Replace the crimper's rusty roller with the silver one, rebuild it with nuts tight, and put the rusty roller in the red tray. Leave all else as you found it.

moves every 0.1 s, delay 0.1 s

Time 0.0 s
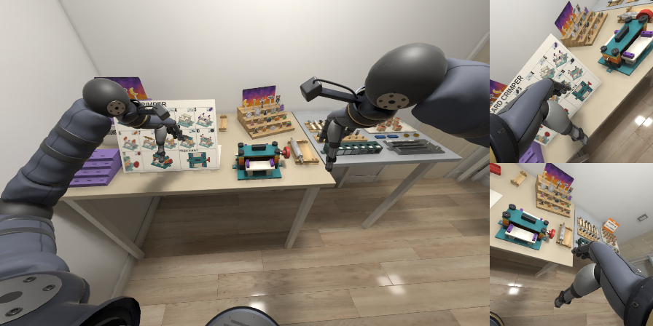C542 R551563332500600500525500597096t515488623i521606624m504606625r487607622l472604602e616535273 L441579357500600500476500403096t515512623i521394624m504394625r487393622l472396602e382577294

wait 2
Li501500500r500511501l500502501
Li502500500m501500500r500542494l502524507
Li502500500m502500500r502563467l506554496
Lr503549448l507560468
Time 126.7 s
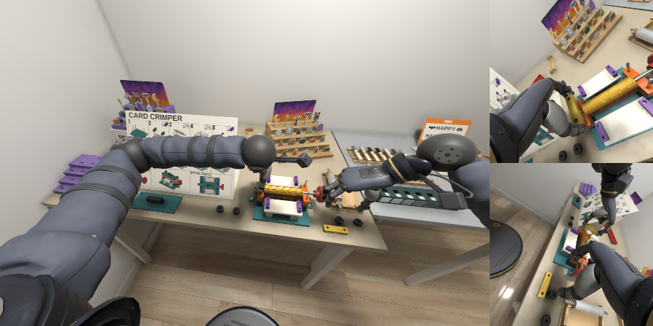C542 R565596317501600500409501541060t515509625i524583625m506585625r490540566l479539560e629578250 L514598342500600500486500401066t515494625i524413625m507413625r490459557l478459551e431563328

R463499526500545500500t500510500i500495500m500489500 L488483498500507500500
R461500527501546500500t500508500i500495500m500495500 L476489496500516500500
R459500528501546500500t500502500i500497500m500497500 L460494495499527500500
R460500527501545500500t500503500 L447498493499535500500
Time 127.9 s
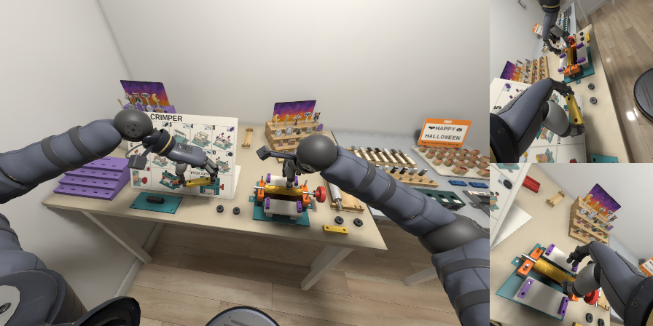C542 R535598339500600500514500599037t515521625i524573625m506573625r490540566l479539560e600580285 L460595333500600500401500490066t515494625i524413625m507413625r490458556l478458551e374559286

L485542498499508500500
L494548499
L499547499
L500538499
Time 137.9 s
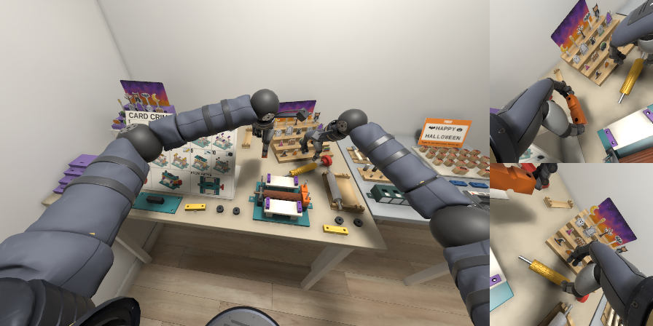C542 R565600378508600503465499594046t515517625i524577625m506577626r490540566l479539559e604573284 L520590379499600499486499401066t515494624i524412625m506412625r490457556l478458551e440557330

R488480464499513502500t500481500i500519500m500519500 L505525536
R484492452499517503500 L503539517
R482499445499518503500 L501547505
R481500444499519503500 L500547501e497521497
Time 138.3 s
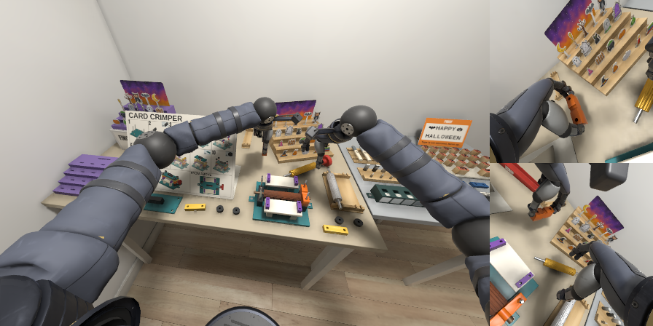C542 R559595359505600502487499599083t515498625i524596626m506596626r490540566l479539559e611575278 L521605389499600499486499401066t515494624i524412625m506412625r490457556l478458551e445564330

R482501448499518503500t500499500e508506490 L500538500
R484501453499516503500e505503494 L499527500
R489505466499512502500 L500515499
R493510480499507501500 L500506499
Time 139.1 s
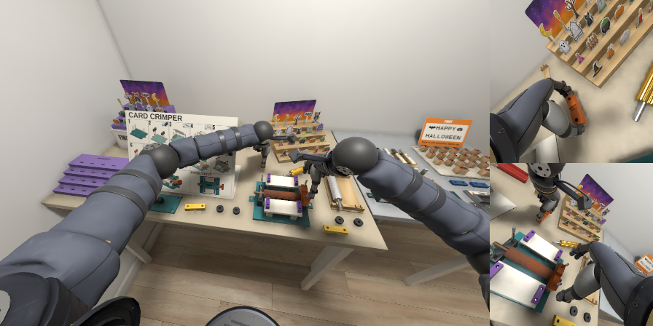C542 R551598337500600500514500599084t515497625i524596626m506596626r490540566l479539559e614578274 L521618389500600500486500401066t515494624i524412625m506412625r490457556l478458551e444570329

hold
R500505500 L500505499
R500511500 L500511499
R500515500 L500513499
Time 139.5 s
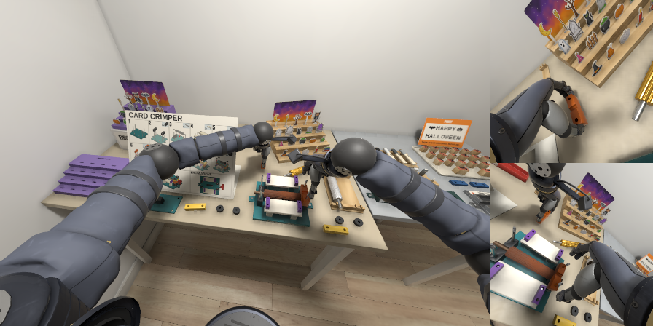C542 R551600337500600500514500599084t515497625i524596626m506596626r490540566l479539559e614579273 L521620389500600500486500401066t515494624i524412625m506412625r490457556l478458551e445571329

R500515500 L500510500t501478499i499512500m500511499
R500515500 L500505500t501490500i500505500m500505500
R500515500 Lt500501500i500499500m500499500
R500515499 Lt500501500i500498500m500498500
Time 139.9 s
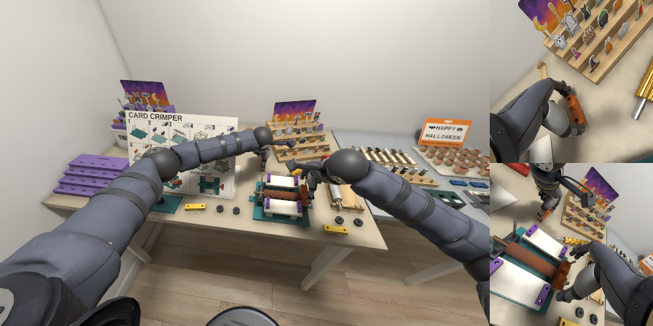C542 R551607337501600500514500599084t515497625i524596626m506596626r490540566l479539559e614583271 L521623389500600500486500401068t515495624i524412625m506412625r490457556l478458551e445572328

R500514499t500501500i500499500m500499500 Lt500502500i500497500m500497500
R500510500t500504500i500496500m500496500 Lt500503500i500496500m500496500
Rt500504500i500496500 Lt500509500i500492500m500492500r500501502l500501501
Rt500504500i500496500m500496500 Lt500507500i500494500m500494500r500502506l501502505
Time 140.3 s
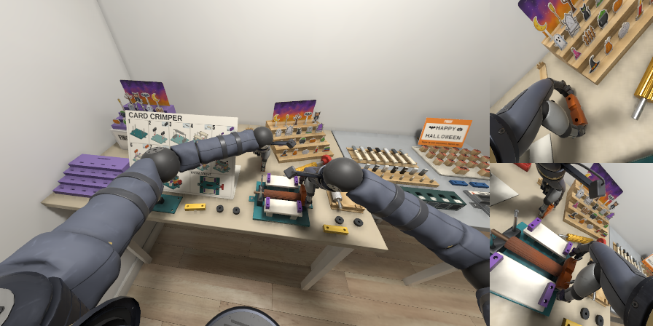C542 R551611337501600500514500599078t515500625i524593626m506593626r490540566l479539559e614585270 L521623389500600500486500401079t515500624i524406626m507406625r490457556l478458551e445572328

Rt500504500i500496500m500495500 L500500500r500502504l500501504
Rt500504500i500496500 Lr500503504l501502504
Rt500504500i500496500m500495500 Lr500502504l501502503
Rt500499500i500495500m500495500 Ll501501503
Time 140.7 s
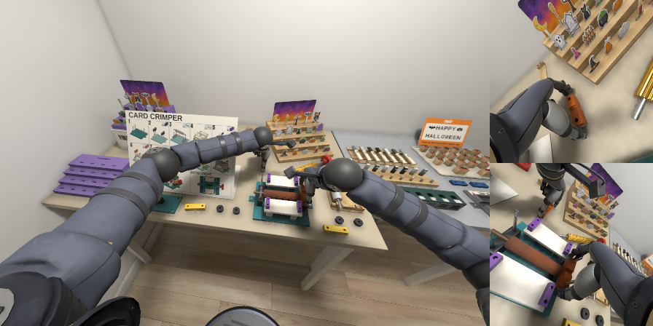C542 R551611337501600500514500599070t515504625i524589625m506589626r490540566l479539559e614585270 L521623389500600500486500401086t515504624i524403626m507403625r490461562l479461556e445572328

Rt500505500i500498500m500498499
Rt500515500i500494500m500494499r500500497l500501498 Lr500500502l500500501
Rt501525498i499490500m500491498l501500497 Ll500500501
R500496499m500489499r500500497l501500497 Lr500499501l500500501
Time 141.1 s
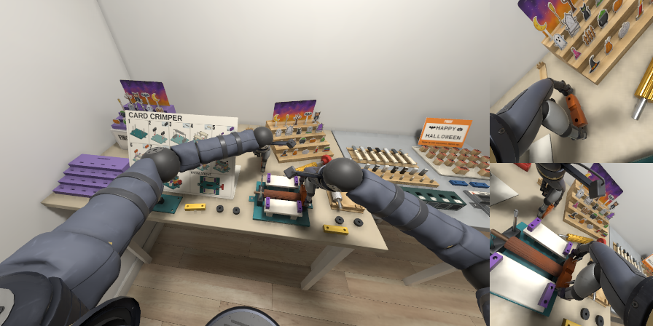C542 R551611337501600500514500599067t515506625i524588625m506588625r490540564l479539558e614585270 L521623389500600500486500401086t515504624i524403626m507403625r490461565l479461558e445572328

R500492500t501525498i499487500m500487499r500500497l501500498 Lr500499501
R500486500t501524498m500487498l500500498
R500481500r500500497l500500498
R500479500l500500498
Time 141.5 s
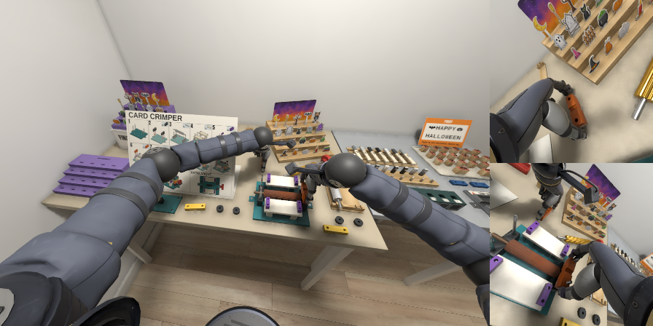C542 R551606337500600500514500599067t515506625i524587626m506587625r491540561l479539555e614582272 L521623389500600500486500401086t515504624i524403626m507403625r491460566l479461559e445572328

R500479500r499500497l500501498
R500479500e500487506
R500479500
R500478500r500501498l500501498
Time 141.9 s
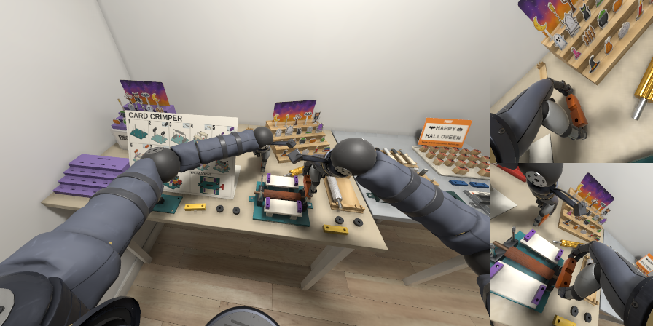C542 R551597337500600500514500599067t515506625i524587626m506587625r490540558l479540553e613578274 L521623389500600500486500401086t515504624i524403626m507403625r491460566l479461559e445572328

R500478500
R507483508500498500500 L500493500
R516490517500495500500r500502499l500501499 L500482500
R525495527500492501500 L500470500
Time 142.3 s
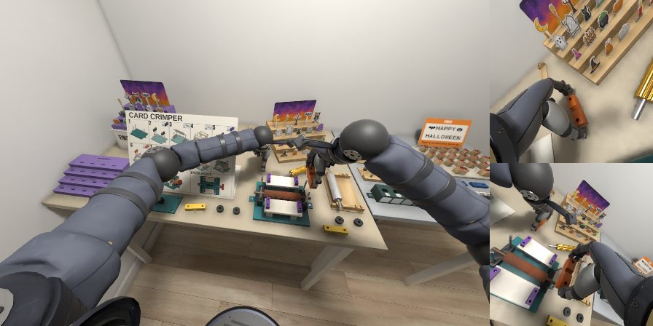C542 R555589340501600500510500599067t516506625i524587626m506587625r490541556l478541551e614574275 L521620389500600500486500401086t515504624i524403626m507403625r491460566l479461559e445571329

R532499535500490501500 L500461499
R534507537500490500500 L500457498e498477503
R531516534500490500500 L500457496t500498500i500501500m500502500
R521528523501493500500 L502466483t500489500i500510500m500510500
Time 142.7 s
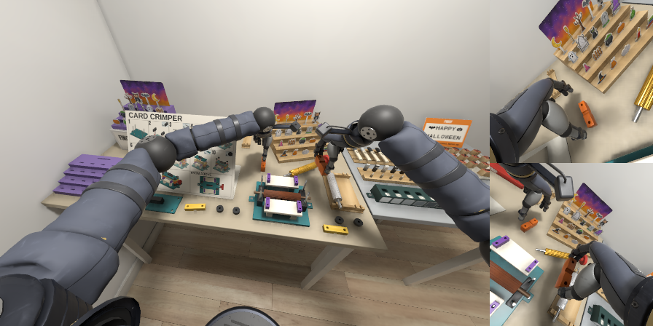C542 R568592356500600499495501600067t516506625i524587626m506587625r490543556l478542550e616574273 L521602388500600500486500401086t515504624i524403626m507403625r491460566l479461559e444562330

R510540510 L506477465t500488500i500511500m500512500
R503545502e502518489 L508487451t500489500i500511500m500511500
R500544499e501516490 L508495443t500496500i500501500m500502500
R500536499 L509500440t499500500i499500500m500501500
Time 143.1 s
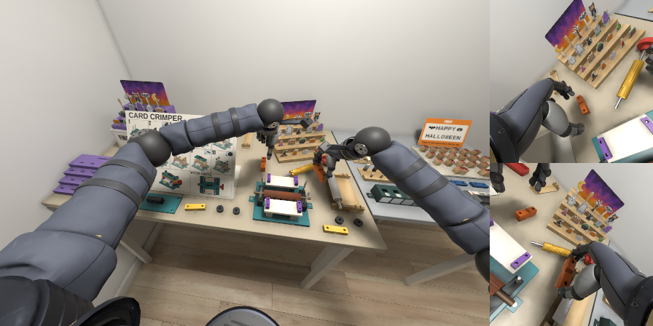C542 R571611358500600500493500600067t516506625i524587626m506587625r490543556l478542550e616581269 L524595369500600501486501401061t515491624i524415626m507415625r491460566l479461559e441560330

R499526499 L509501440t500497500i500502500m500502500e505502500
R500514500 L510501440t500488499i500507499m500507499r500500498l500499499e511501500
R500505500 L510501439t500498500i500503500m500502500r499500500l500500501e514498501
L509501442m500499500l500500501e518485501
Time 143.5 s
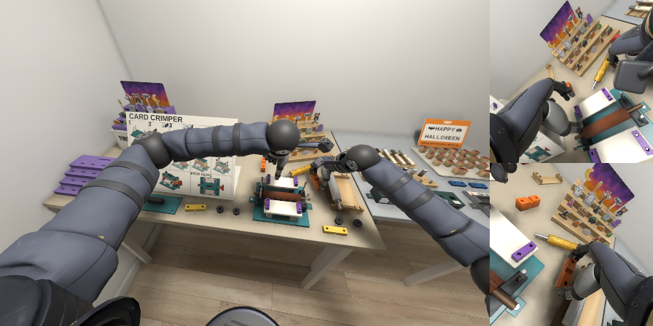C542 R571619358500600500493500600067t516506625i524587626m506587625r490543556l478542550e616585267 L528596343500600501486501401050t515484624i524419625m507420625r490460565l479461559e445561330

Re501499500 L508500448r500500501e518470501
L506504462e514472500
L504511477e511487499
L502509490e507497499
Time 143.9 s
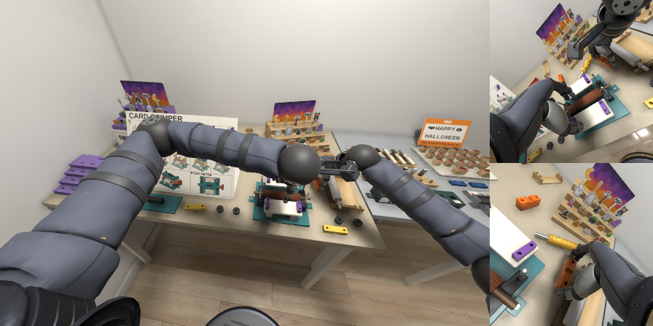C542 R571618358500600500493500600067t516506625i524587626m506587625r490543556l478542550e616584268 L531597326500600501486501401056t515489624i524417626m507417625r490460566l478461560e451551330

L500504497
hold
hold
hold
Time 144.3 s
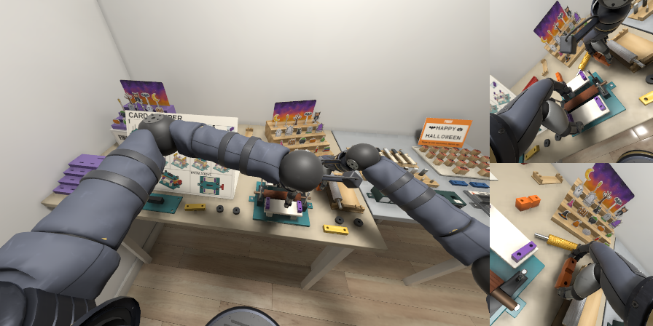C542 R571618358500600500493500600067t516506625i524587626m506587625r490543556l478542550e616584267 L531598325500600500486500401057t515489624i524417626m507417625r490460566l478461560e452551330

hold
L500500500
R500501500
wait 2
R500507500 L500509500
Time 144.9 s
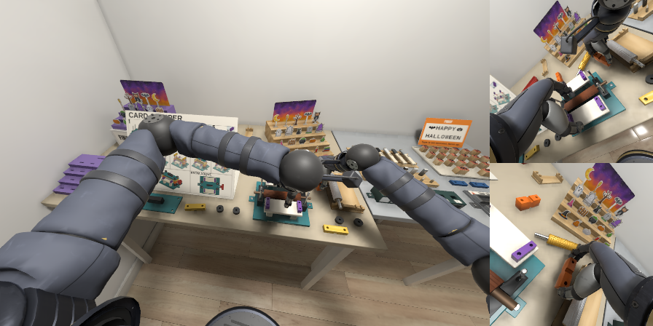C542 R571618358500600500493500600067t516506625i524587626m506587625r490543556l478542550e616584267 L531598325500600500486500401057t515489624i524417626m507417625r490460566l478461560e452551330

R499513500500500501500 L500519500
R499513500 L500524500
R500508500t501518499i500491500m500491499 L500524499
Rt500506500i500497500m500497500 L500521499
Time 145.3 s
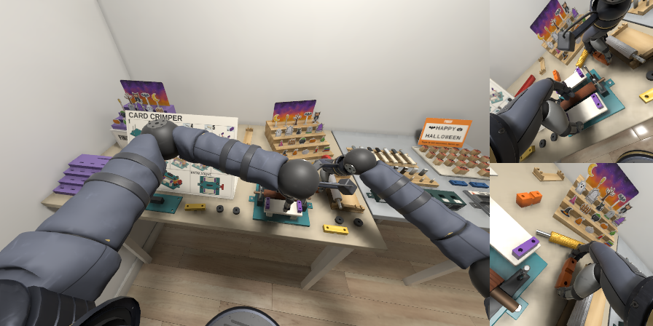C542 R571623358499600500493500600067t516506625i524587626m506587625r490543556l478542550e616587266 L531606325500600500486500401057t515489624i524417626m507417625r490460566l478461560e452556330

R500501499t500499500i500501500m500501500 L500516500
Rt500498500i500502500m500502500 L500513500
Rt500497500i500503500m500503500 L500512500t500495500i500504500m500504500e499505500
Rt500497500i500504500m500504500 L500508500i500505500m500505500e500501500
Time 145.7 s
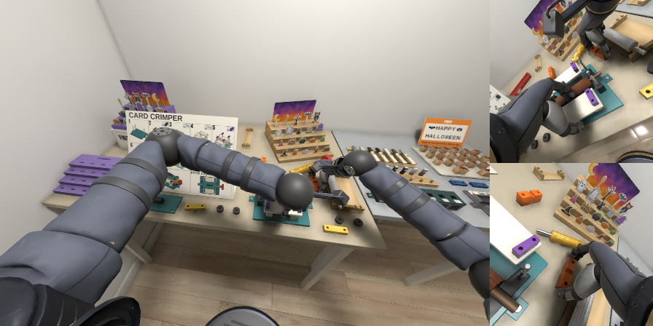C542 R571623358499600500493500600071t515503624i524589626m506589625r490543556l478542550e616587266 L531614325500600500486500401056t515489624i524418626m507417625r490460566l478461560e452560330

Rt500493500i500507500m500508500r500500503l500498504 Lt500495500i500505500m500505500
Rr500499504l500499503 L499500499500499500500t500496500i500505500m500505500
Rt500497500m500504500r500498507l501498505 Lt500499500i500501500m500501500
Rr500499504l501499502 Lt501491499i500504499m500504499r500500499l501500499
